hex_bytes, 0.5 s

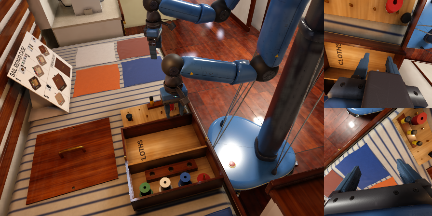R -63 548 953, 0 100 0, -21 0 -98, 94. L 8 639 622, 0 100 -1, 97 0 23, 45. Base. Camera 1484, -5 70 71, 100 7 0

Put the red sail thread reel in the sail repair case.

800800800800800800000C9388A86480080080084F800800800
